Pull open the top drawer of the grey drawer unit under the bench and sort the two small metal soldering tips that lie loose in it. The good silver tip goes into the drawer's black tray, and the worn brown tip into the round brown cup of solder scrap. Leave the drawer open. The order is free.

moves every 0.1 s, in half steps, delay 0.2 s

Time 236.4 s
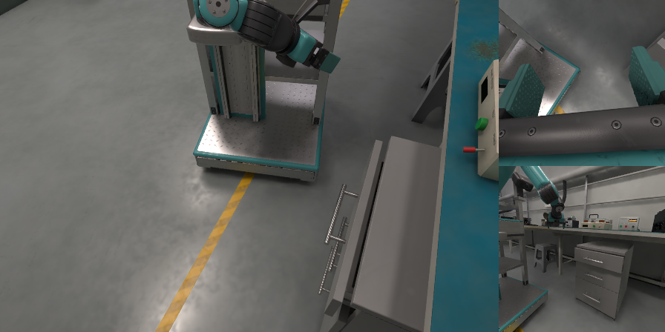C552 R535602409571560536547497412094e477519431

hold
R501502496498500500500
R500508490494500501500
R500516475487498501500
R499524461479498501500
R495538441471498501500
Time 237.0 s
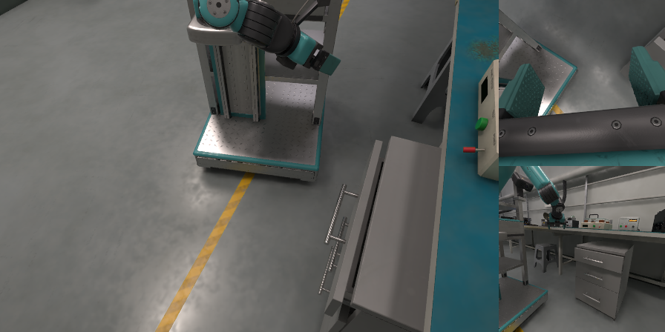C552 R535604407571562534547493412094e477519430

R493548424465496502500
R490558411460496503500
R489562405456496504460
R486566400454496506460
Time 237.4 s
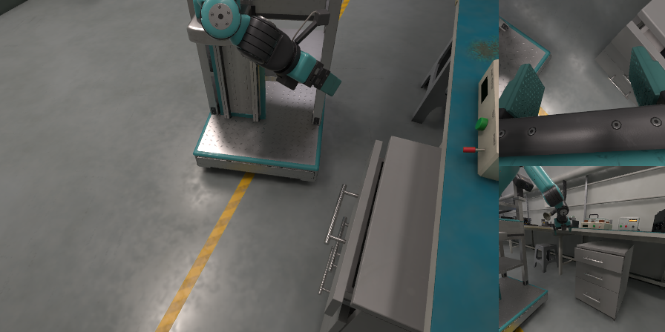C552 R533614392569569519550473418094e478524424

R486566400453494508460
R488566403455494510471
R492568404453494510500
R497568409453494510500
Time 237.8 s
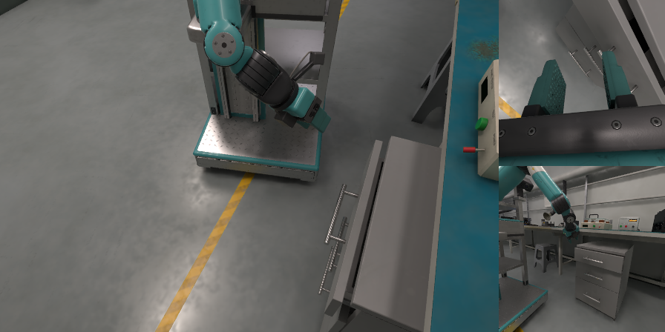C552 R531628370565576498556450433032e479534416

R500570412452494511500
R506562423454494514500
R508554438458496513500
R515546454467496509500
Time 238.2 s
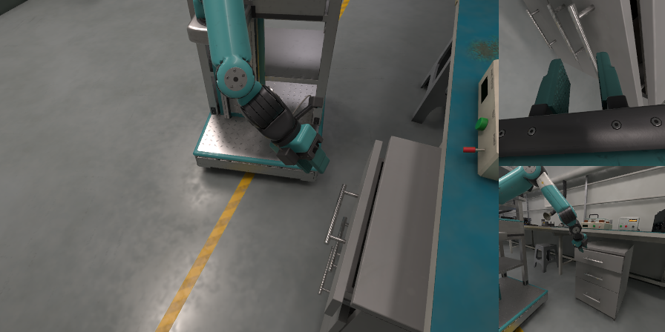C552 R530642352560576475563436456032e483545409

R516540467478498507500
R515528479489500504500
R513518487
R506510493
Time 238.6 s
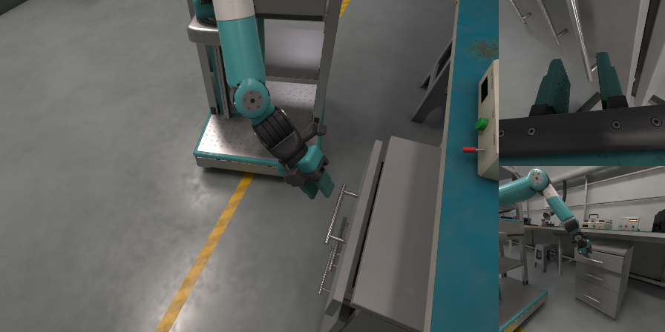C552 R534651344556574463568433469032e487553406

hold
hold
R502500500
R504504499
R510512494
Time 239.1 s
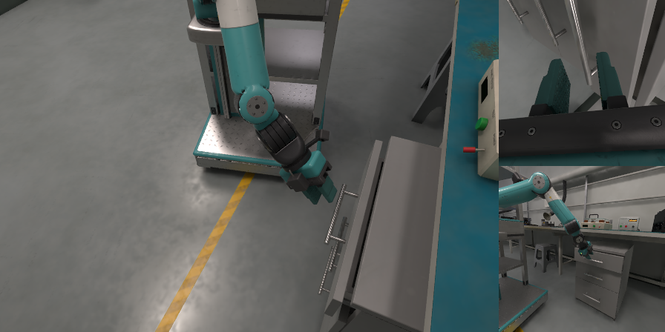C552 R534652344556574463567433469032e488555405

R517524490
R524532485500500502500
R524534485
R522532485
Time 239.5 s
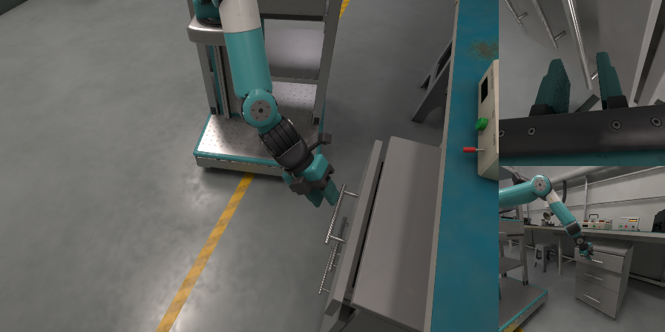C552 R537656342556574463567433469032e490560404

R520526486
R517520490
R510514494
R505508495
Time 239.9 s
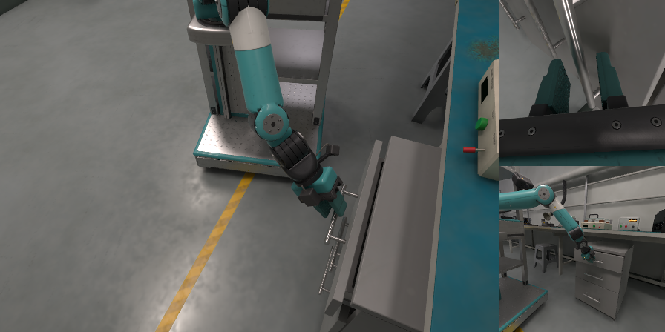C552 R542662339556574463568434469032e493567402

R502504499
hold
R500500500500500500468
hold
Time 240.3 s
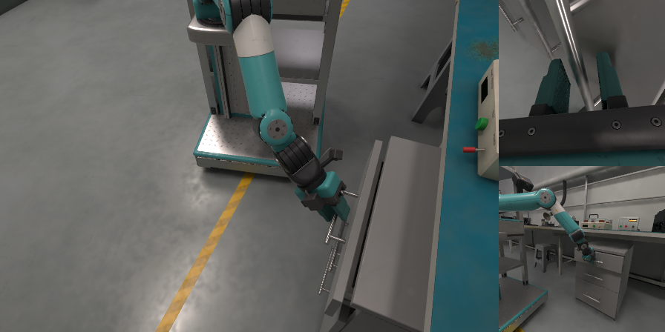C552 R543664338556574463568434469032e494569402

hold
hold
hold
hold
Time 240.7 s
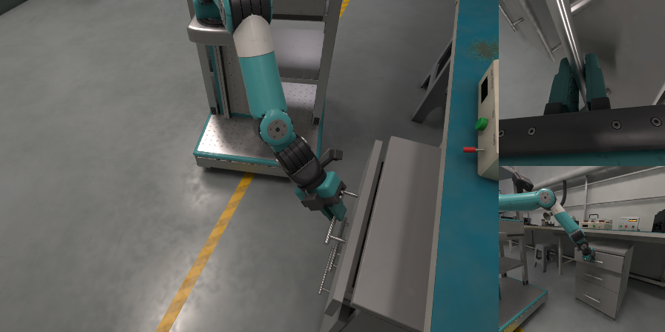C552 R543664338556574463568434469012e494569402

hold
R496498501
R491498504
R486498507
R482498508
R479498510
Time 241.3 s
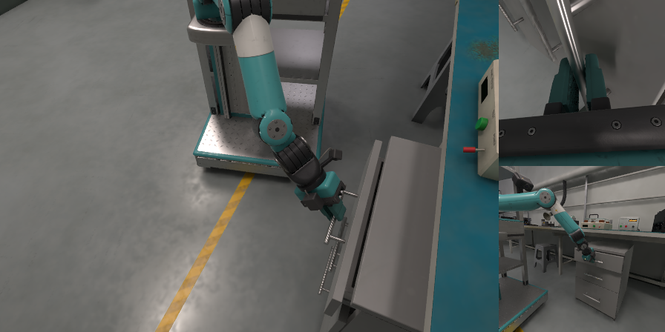C552 R542664339556574463568433469012e493568402

R474498513
R470498514
R465498517
R461498518
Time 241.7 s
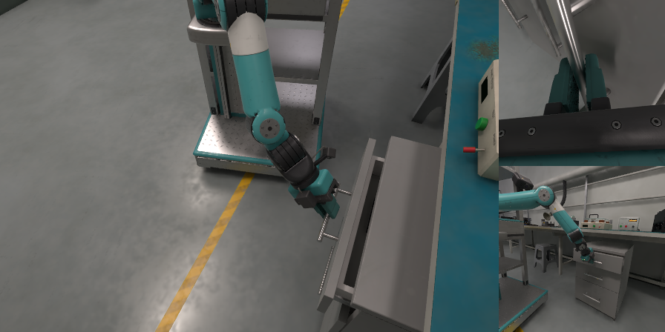C552 R537664341556574462568433469012e490566402

R459498519
R454498522
R449498523
R447498525
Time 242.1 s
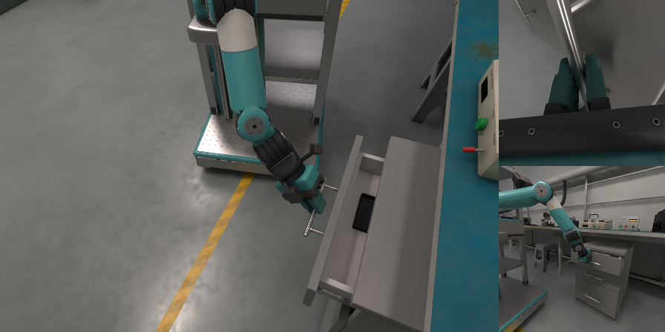C552 R530664344556574462568433469012e485563402

R443498526
R440498529
R433498532
R433498532
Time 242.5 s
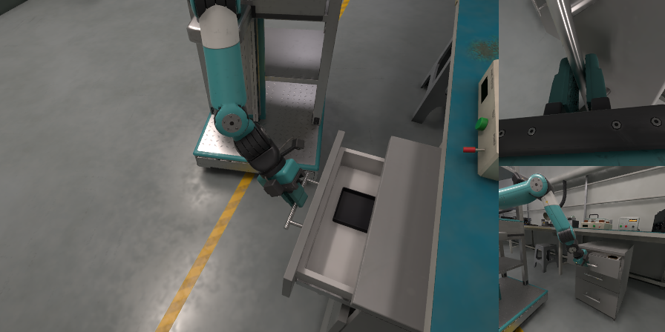C552 R518664349556574462568433469012e476559402

R431498533
R426498534
R424498536
R424498536
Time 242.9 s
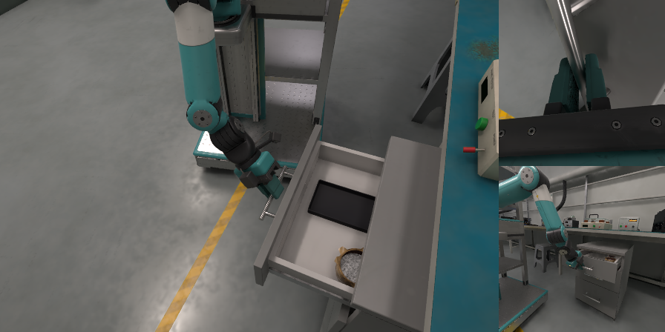C552 R503664356556574462568433469012e464557403

R428498535
R426498534
R428498535
R429498533
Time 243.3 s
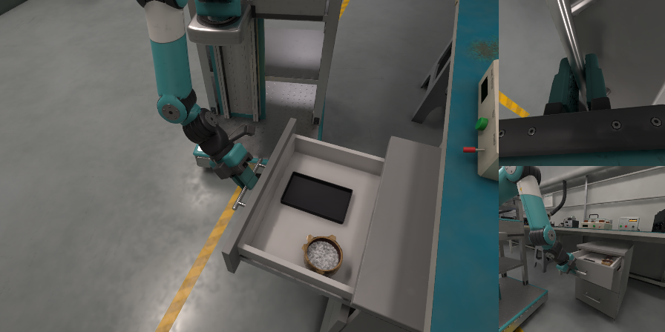C552 R487664363556574462568433469012e451556405

R433498532
R440498529
R442498528
R447496527
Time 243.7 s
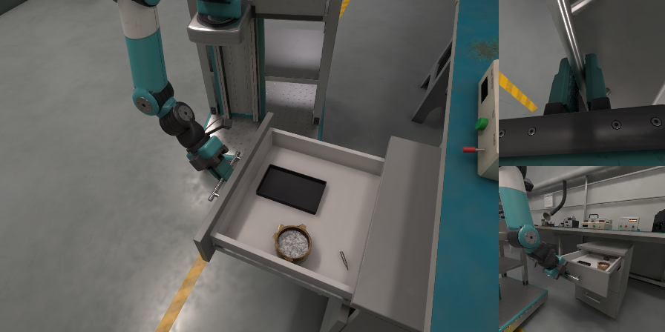C552 R473664370556574462568433469012e438555410

R449496525
R454496522
R458496521
R463496518500500500500
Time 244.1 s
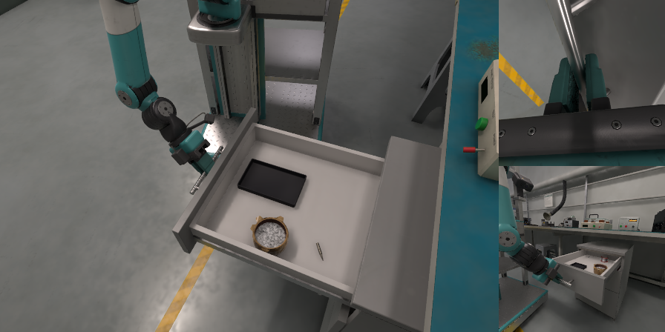C552 R461664375556574463568433469012e429555414

R467496517
R472496516
R474496514
R479496512
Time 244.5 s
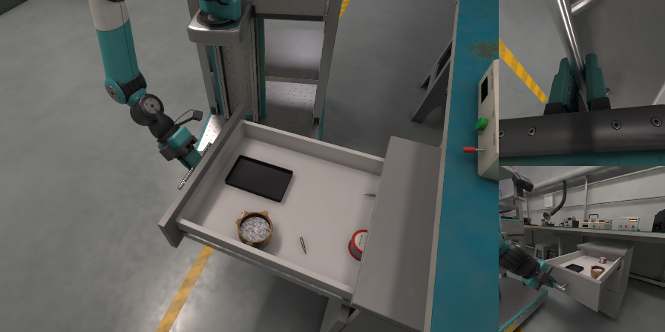C552 R453664379556574463568433469012e423555418

R483496510
R486496509
R490496506
R495496505
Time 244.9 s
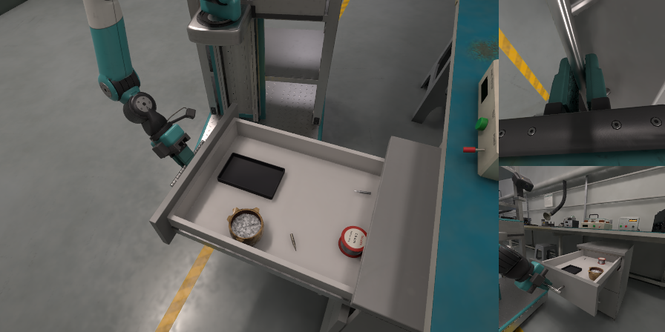C552 R449664381556574463568433469012e421555420

hold
hold
hold
R500496502500500500518
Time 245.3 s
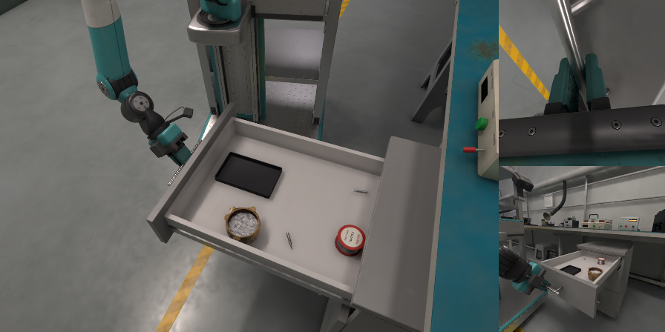C552 R449664381556574463568433469012e420555420

hold
hold
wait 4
R495494503
R490484508
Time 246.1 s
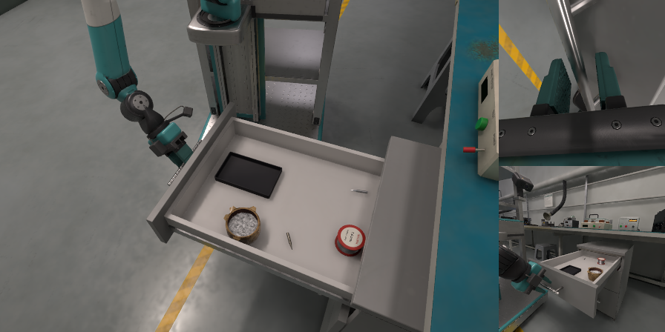C552 R448663382556574463568433469030e420555420

R483466512
R481448512
R493424503497498503500
R513412489496496509494
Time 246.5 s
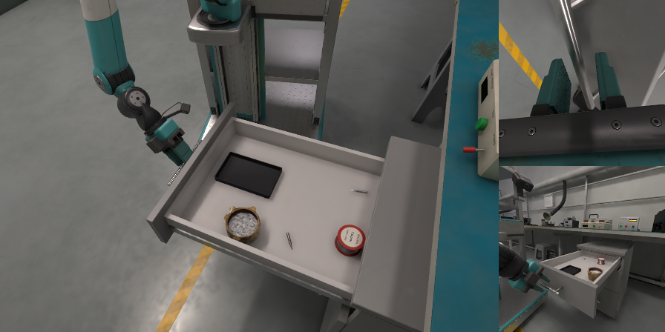C552 R445657384556574462568433469030e419549424

R542416471489490522500
R564432453482482535500
R575450442478478542500
R582462437479478544500
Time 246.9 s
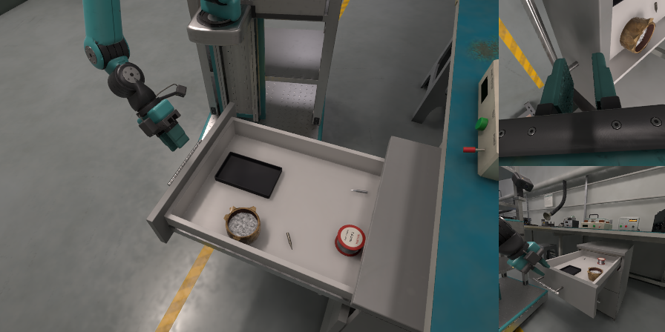C552 R451641380549578461577440477024e434532427

R583474435482480541500
R588480432483482539500
R588492432487484536500
R588500430488484532500
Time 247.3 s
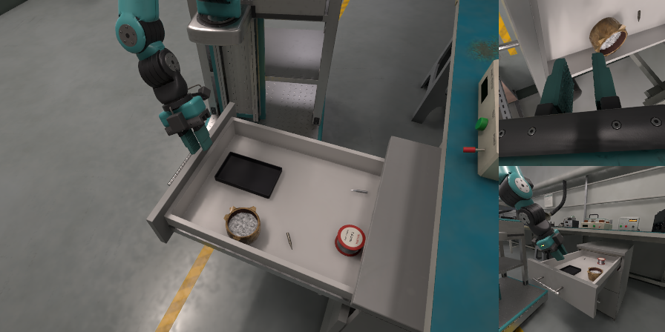C552 R468634366530584455594466498024e458524425

R589508428491486529500
R586516430494488525500
R587526428495490521500
R582536429496492518500
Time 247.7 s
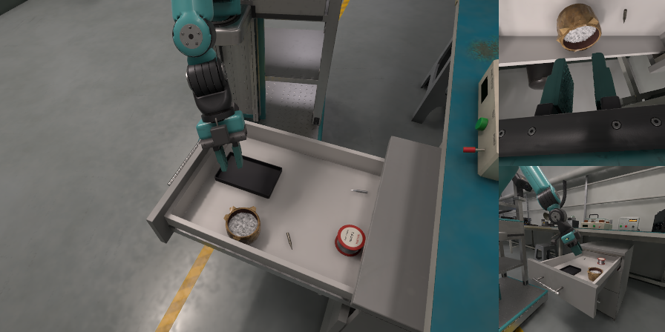C552 R487634350515586451599488511024e476529419

R577548432498494510500
R568558436499498506500
R554566443
R538566453
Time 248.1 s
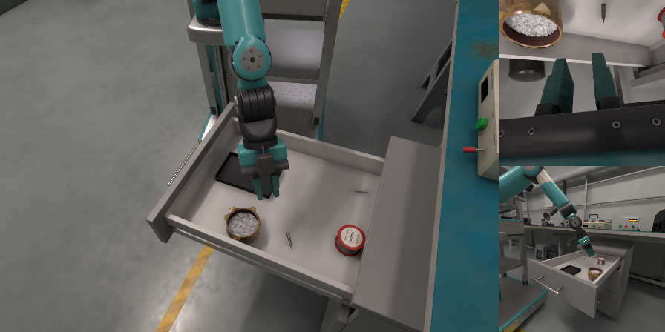C552 R505643335509586450599499516024e490545411

R520560466
R512552476
R504536484
R502522492
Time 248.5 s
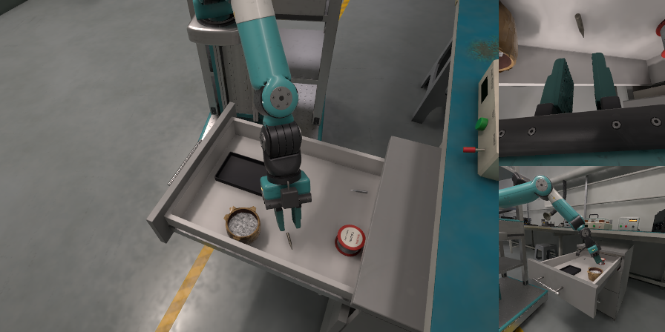C552 R513657326508586450599501516024e494560405

R499510498
hold
hold
R500500500
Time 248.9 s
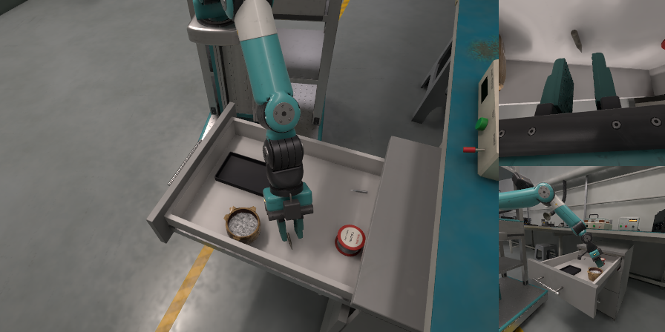C552 R513660325508586450599500516024e494562404

R500502498
R500508498
R501514496498498500500
R502520492
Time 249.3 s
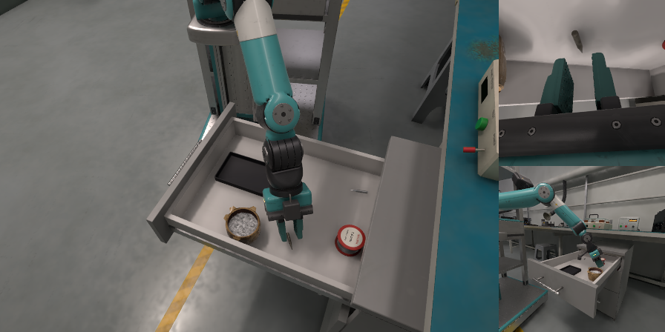C552 R513660324508586450599500516024e494563404

R500522492
R499520494
R501512496
hold
